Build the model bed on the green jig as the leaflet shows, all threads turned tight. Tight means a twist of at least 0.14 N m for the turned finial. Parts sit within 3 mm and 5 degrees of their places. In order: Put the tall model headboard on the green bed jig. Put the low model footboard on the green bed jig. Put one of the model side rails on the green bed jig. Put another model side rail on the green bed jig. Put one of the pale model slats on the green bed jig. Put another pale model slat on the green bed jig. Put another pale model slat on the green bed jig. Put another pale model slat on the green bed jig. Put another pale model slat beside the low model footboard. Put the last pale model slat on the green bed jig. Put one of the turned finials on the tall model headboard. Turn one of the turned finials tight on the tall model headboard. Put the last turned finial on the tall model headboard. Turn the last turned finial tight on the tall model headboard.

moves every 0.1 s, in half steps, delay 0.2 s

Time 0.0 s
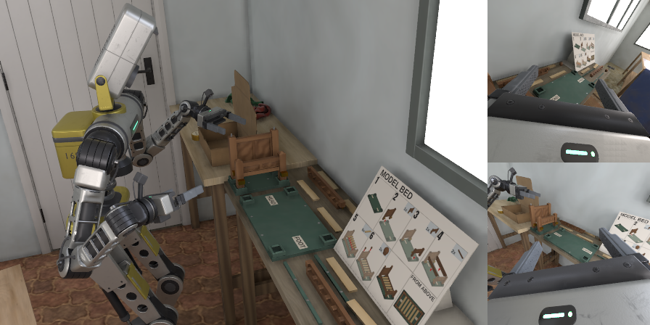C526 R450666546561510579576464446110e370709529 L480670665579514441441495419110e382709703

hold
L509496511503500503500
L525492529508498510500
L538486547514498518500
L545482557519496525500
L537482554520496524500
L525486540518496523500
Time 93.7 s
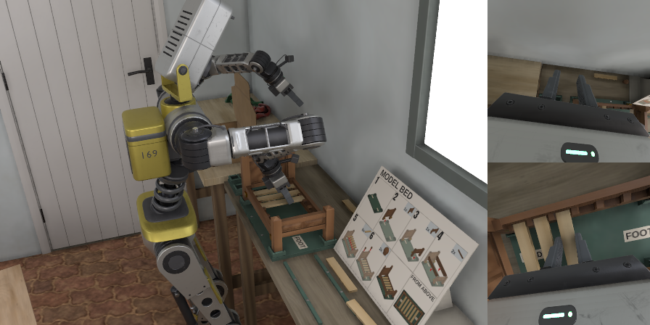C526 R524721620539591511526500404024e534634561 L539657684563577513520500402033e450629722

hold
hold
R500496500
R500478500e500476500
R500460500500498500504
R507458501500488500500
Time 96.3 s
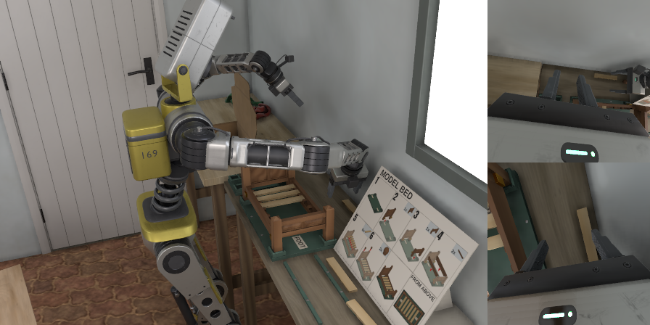C526 R570721624489591540597501525083e535647548 L539658684563577513520500402033e450629722

hold
R506518510
R513538521
R511556522
R510562515
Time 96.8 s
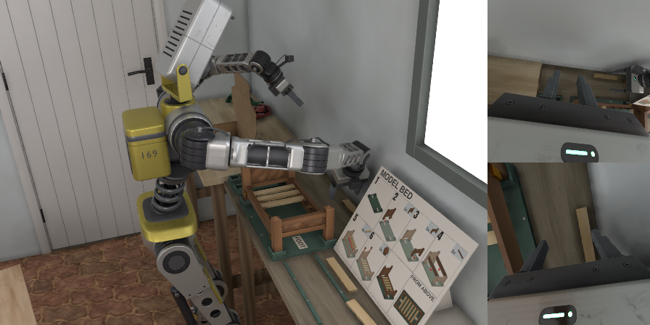C526 R571723625489591539596500528083e534648550 L539657684563577513520500402033e450629722

R506556509
R501544504
R500524500
hold
hold
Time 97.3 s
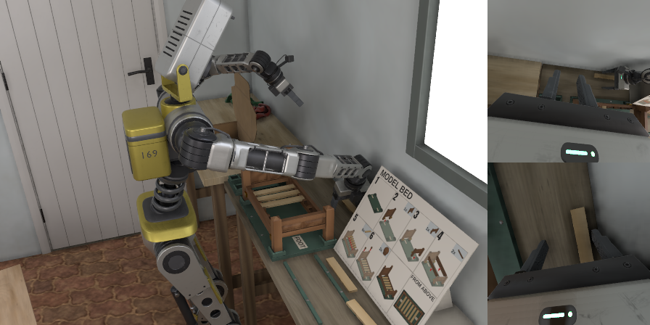C526 R573737628488591539596500528083e529659563 L539657684563577513520500402033e450629722

R502500499500502500460
R502500499500502500460
R500500500500500500460
R498500501500500500460
R501500502500500500468
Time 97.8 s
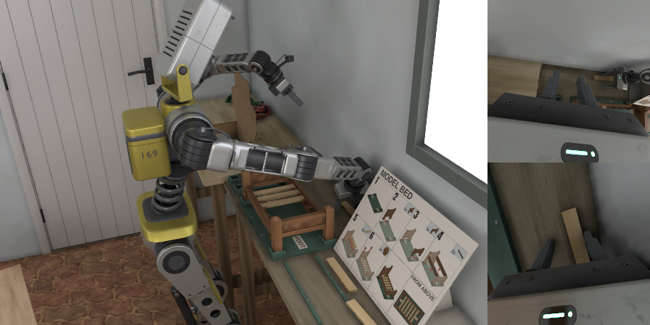C526 R573738628489591539596500527043e529660563 L539658684563577513520500402033e450629722

hold
R498498501
R496486500
R495474498
R494470496
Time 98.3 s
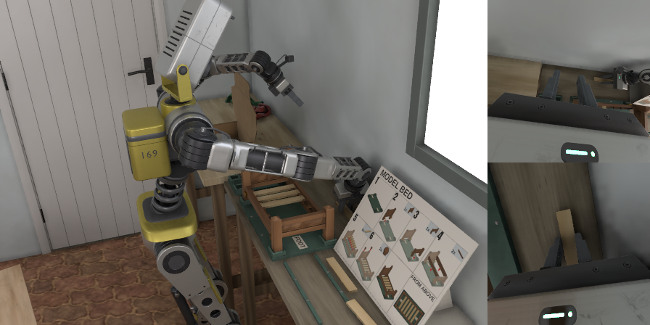C526 R573738628489591539596500527025e529659563 L539658684563577513520500402033e450629722

R495476498
R497486499
hold
hold
hold
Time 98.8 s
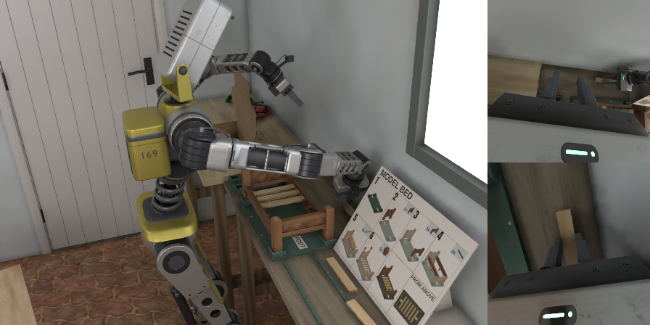C526 R571732628489591539596500527025e531655558 L539657684563577513520500402033e450629722

R490480497500512500500
R480458493497524499500
R468440485497538499500
R457434483498546501500e517410441
R451434481496552501500e510402455
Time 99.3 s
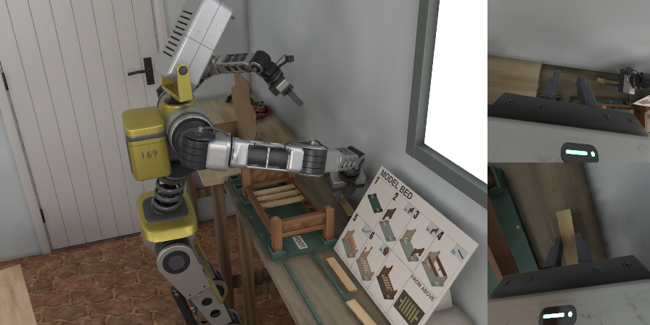C526 R569726627495592539599499515025e534650552 L539657684563577513520500402033e450629722

R446440479494554502500e501408470
R443448477497554503500e495416483
R443456477497554503500e490420491
R441466476497554503500e490440496
R438476475495554504500e494470496
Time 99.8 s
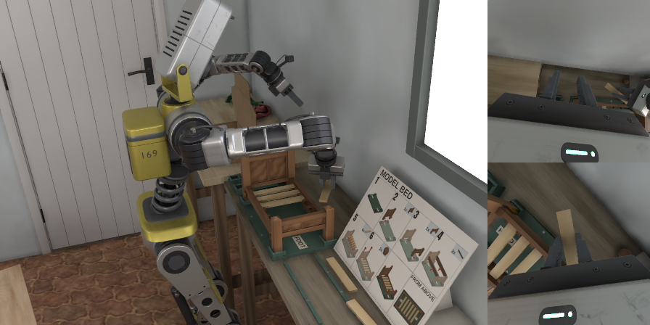C526 R555710621513593535595499468025e535626540 L539658684563577513520500402033e450629722

R438488473497554503500e497490499
R438498473497554503500e499492507
R436506474497554503500e500496517
R436512476497554503500e502504525
R443522477500552504500e503514529
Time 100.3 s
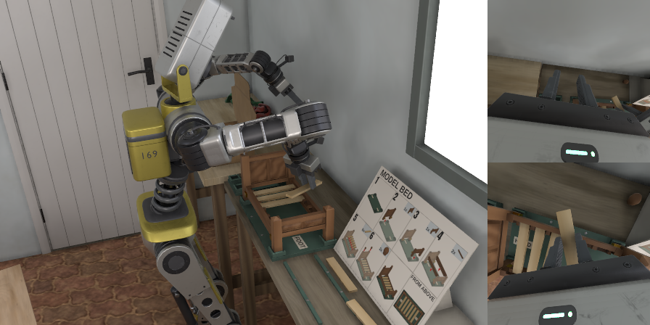C526 R539706614525594523568499427025e534617540 L539658684563577513520500402033e450630722

R453528480500548504500
R469528487499536503500
R484526491499526503500
R494516496499514503500
hold
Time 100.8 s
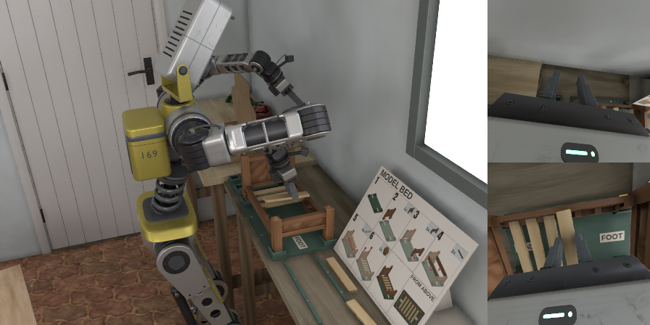C526 R527711610530595511536500407025e535621547 L539657684563577513520500402033e450630722

hold
R500500500
R500502500
R500512500
R500524500
R500528500502500499500
R501526502
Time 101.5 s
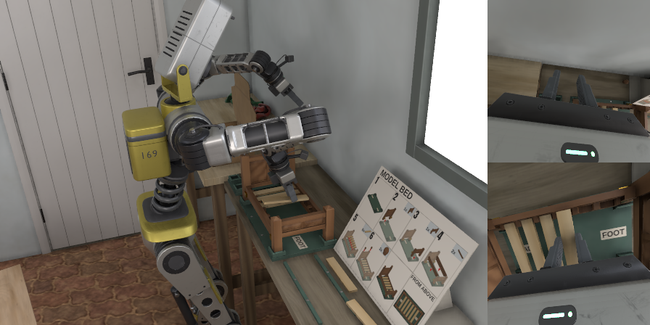C526 R526714609529595509530500405025e535624548 L539657684563577513520500402033e450630722

R505516502
R507506501499500498500
R504506500501500493500
R500510500503500490500
R500512500504500488500e499510513
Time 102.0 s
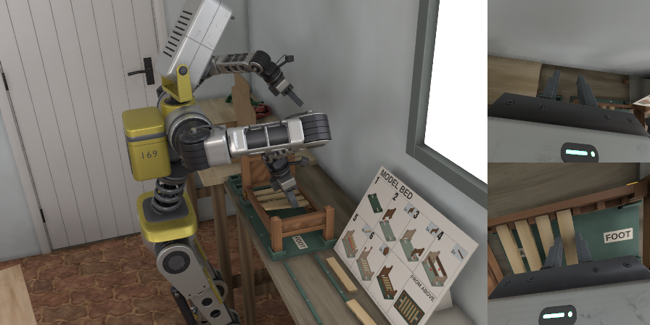C526 R527719610530595510530500404025e535628549 L539657684563577513520500402033e450630722

R498510501504500488500e499510513
R497506499503500492500e499504509
R497504499
hold
hold
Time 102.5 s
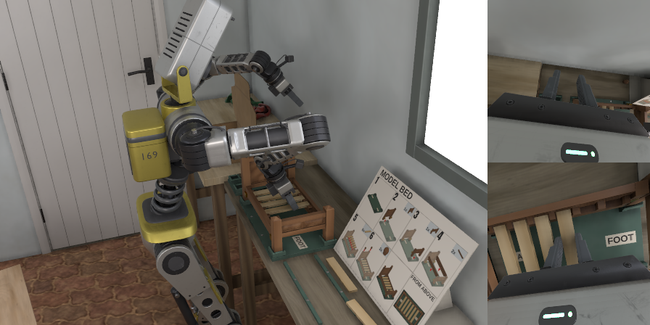C526 R527721610539591512530500404024e535630552 L539657684563577513520500402033e450630722

R500500500
hold
hold
hold
R500500500500500500510
R500500500500500500508
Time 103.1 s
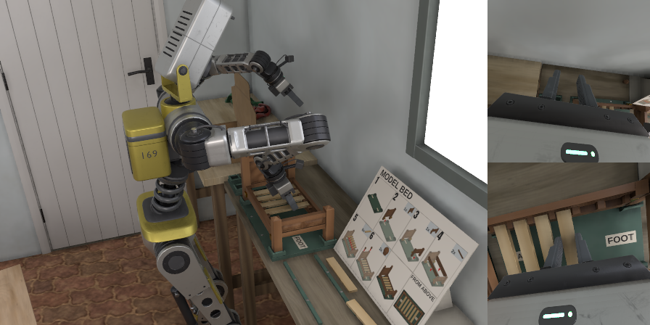C526 R527721610539591513530500404024e535630552 L539658684563577513520500402033e450630722

hold
R500484500
R500464500
R503458492500506500500
R504468483498516501500
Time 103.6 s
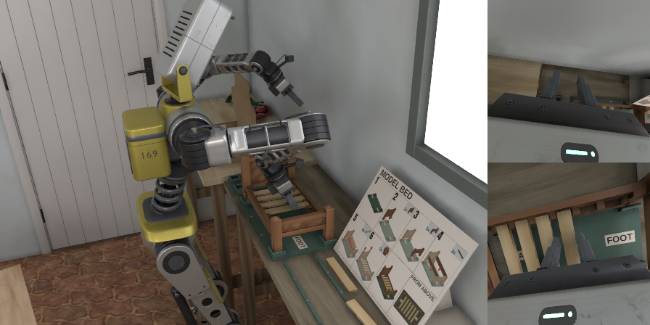C526 R527719609539591513530500404032e535629552 L539658684563577513520500402033e450630722

R513468467498526501500e499474477
R520462447499532503503e496468458
R524460432499536503500
R527460422498538501500
R530462419498538501500
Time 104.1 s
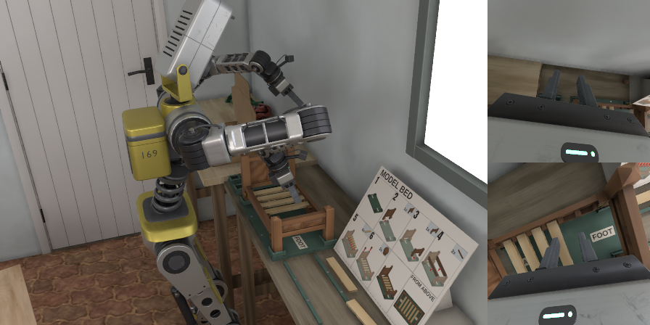C526 R530709600540592504509500400035e535621545 L539658684563577513520500402033e450629722

R532466418501538502500e481476421
R533472416501538502500e476478419
R536476412499538503500e472486421
R539482409499536503500e468504416
R542490407498536501503e467526412
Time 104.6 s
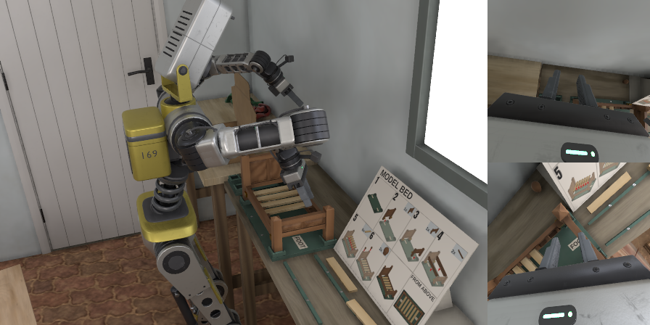C526 R538700578537592490474500403035e530615523 L539658684563577513520500402033e450630722

R544502405498538501500e465540413
R545512402499538503500e461542425
R544520400498534501500
R540528402500532500500
R538530401500530500500e456538444
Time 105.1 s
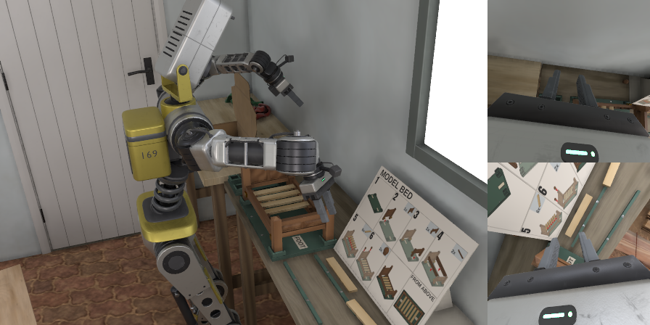C526 R549700552529593478443498418038e521621500 L539658684563577513520500402033e450630722

R533534400501530502500e460536454
R529534400500528500500
R526532399500526500500
R521532397500526500500
R519530397500526500500
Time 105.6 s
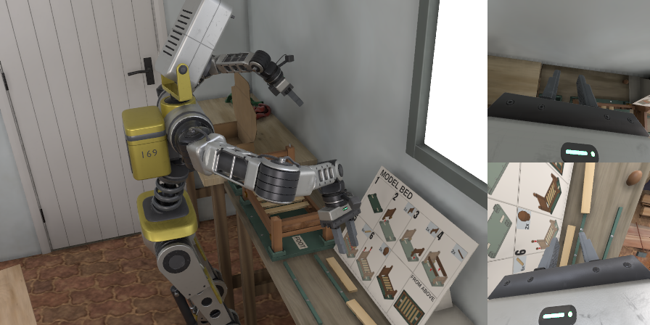C526 R558708525521593471422498437038e509630487 L539657684563577513520500402033e450629722

R517532398500524500500
R517534403500522500500
R512532424500518500500
R508526449500512500500
R502516473500506500500
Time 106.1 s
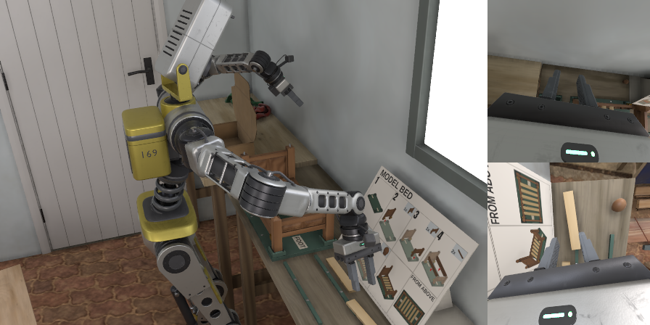C526 R563717498514594468410498456038e501634480 L539657684563577513520500402033e450629722

hold
hold
hold
hold
R503520492
R506544487
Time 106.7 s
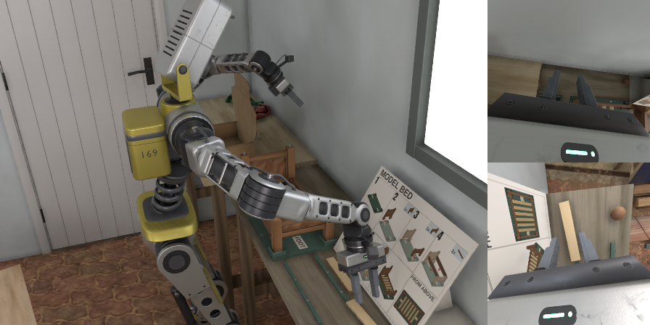C526 R563720493512594467409498459038e500635480 L539657684563577513520500402033e450629722

R506560487
R503562490e516524513
R500556494
R499542498
R503522501
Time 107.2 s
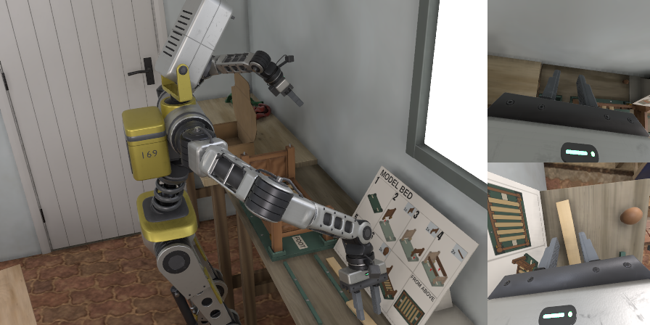C526 R564733490512594467409497459038e504638483 L539658684563577513520500402033e450629722

R500508500
hold
R500498500500500500461
hold
hold
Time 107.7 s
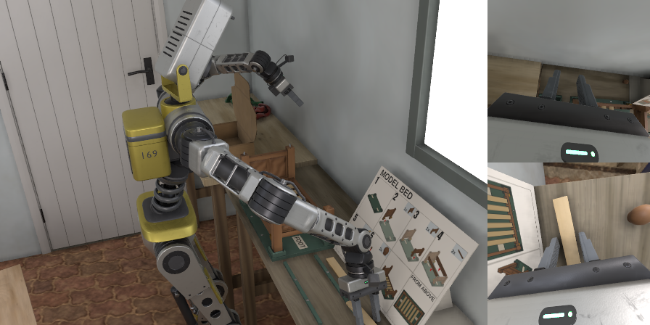C526 R564737490512594467409498459036e506641484 L539657684563577513520500402033e450630722

R500500500
R500498500
R500488500
R500476500
R500472500
R500476500
R500486500
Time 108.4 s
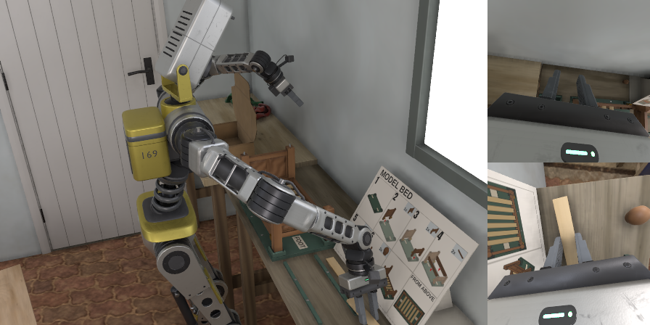C526 R564735490512594467409498459025e505640484 L539658684563577513520500402033e450630722

hold
hold
hold
R496490523500492500500
R494480550500484500500
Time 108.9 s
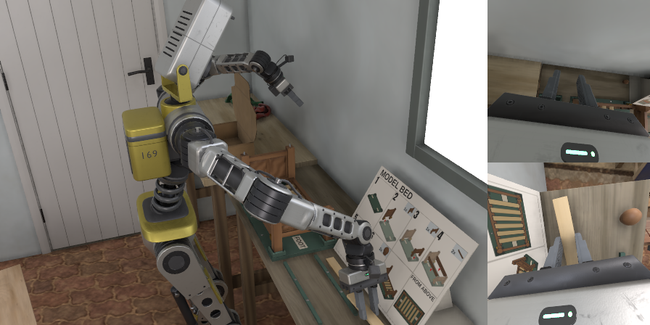C526 R564731490512594467409498460025e504639482 L539658684563577513520500402033e450630722

R489470574500474500500
R484464588503468501500
R482460594503466501500
R479458593500464500500e510484504
R476458590500464500500e509486507
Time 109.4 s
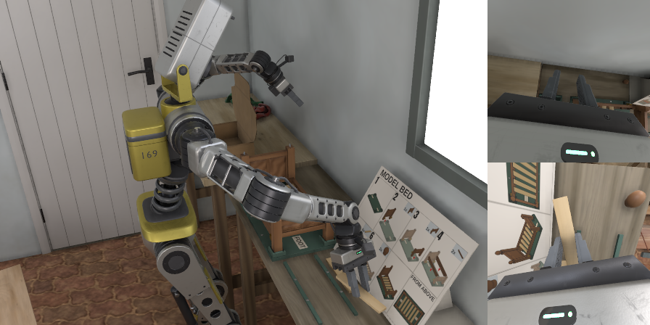C526 R561724507519594471419498441025e503638482 L539658684563577513520500402033e450630722

R474458586503464501500e511490506
R471458583503464503500
R473456582501464502500
R472458585500464500500
R472460585501464502500
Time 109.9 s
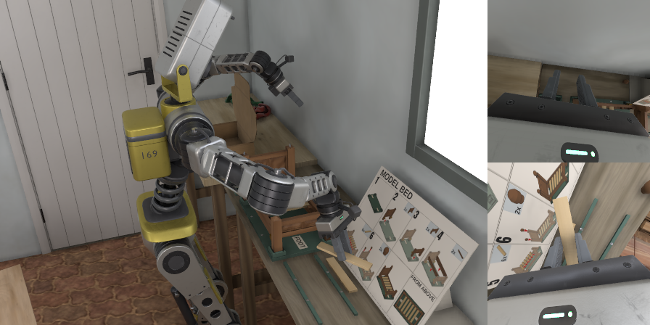C526 R554713531526594480443498418025e505635483 L539658684563577513520500402033e450630722

R469460584503462501500
R467462584503462501500e532478532
R467462584501464502500e538480541
R465464585501464502500e539480544
R461468585501464502500
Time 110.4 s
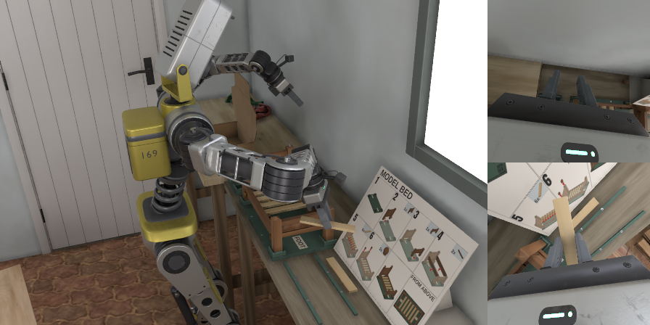C526 R546702554531595491475499403025e513631490 L539657684563577513520500402033e450629722

R459470581503464501500
R454478579501464502500
R453484575501464502500
R455508565501468502500e531496556
R461536552503472501500e525512552
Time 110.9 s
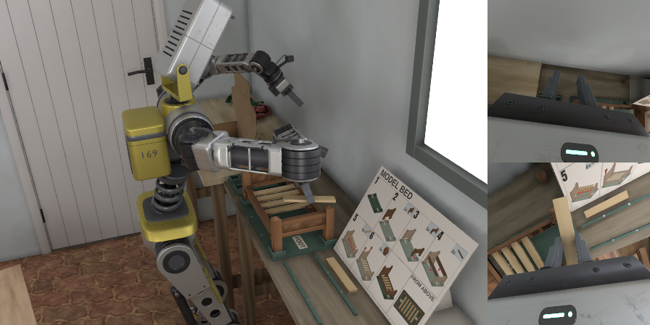C526 R535694576531595502509499400025e523627503 L539658684563577513520500402033e450629722

R470564538503480501500e522532543
R481582523500488500500e519546536
R491574510500494500500e512542523
R495552504e504532509
R497526499e501516502
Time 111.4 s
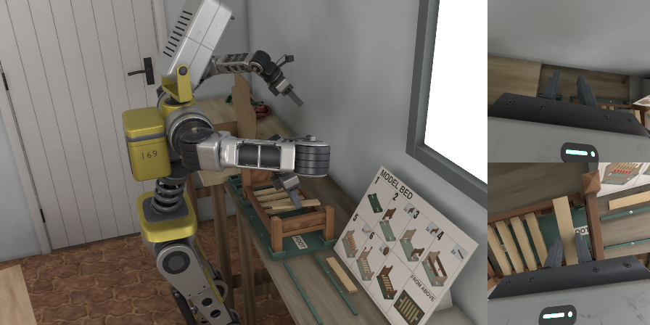C526 R527708587530595508528499404025e531632516 L539657684563577513520500402033e450630722

hold
R500502500
hold
R500502500
R502510499
R502522499
R500528500
